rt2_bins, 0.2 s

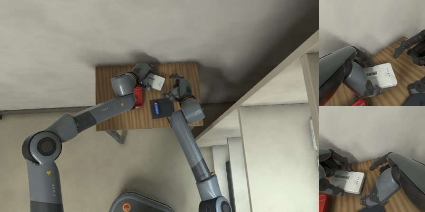R 748 102 38, 1 65 -76, 99 -12 -9, 47, tips 17 3 124, 27 89 125, 6 44 75, -13 40 66. L 751 185 32, 2 -37 -93, -98 -19 5, 33, tips 16 -12 124, 26 -78 125, 6 -45 64, -14 -43 56. Base. Camera 384 31 1176, 23 7 -97, 35 -94 2

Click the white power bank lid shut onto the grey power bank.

0 128 128 128 128 128 128 130 128 128 128 128 128 128 128 128 128 128 128 128 127 128 124 128 128 128 207 128 128 128 128 128 128 128 128 128 128 128 128 128 128 128
